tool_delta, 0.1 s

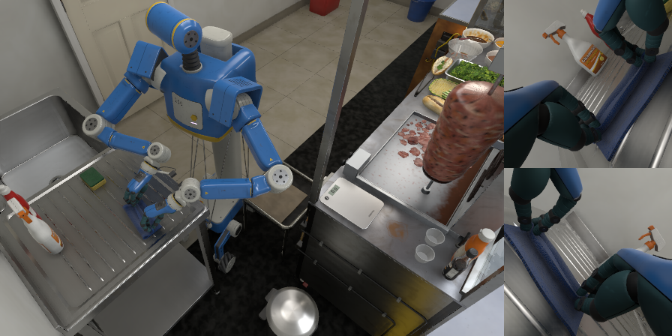R -473 1104 746, -33 91 -26, -50 -40 -77, 0, tips 15 38 124, 21 54 126, 3 51 125. L -386 1105 638, -33 91 -26, 86 40 31, 0, tips 15 -40 125, 22 -54 126, 4 -55 125. Base. Camera 2026, -1 77 64, 100 1 0

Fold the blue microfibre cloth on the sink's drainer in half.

R499500501500500500529t500485501i500516499m501518501 L498500500500500500528t500517500i499483499m500486500 B500500500
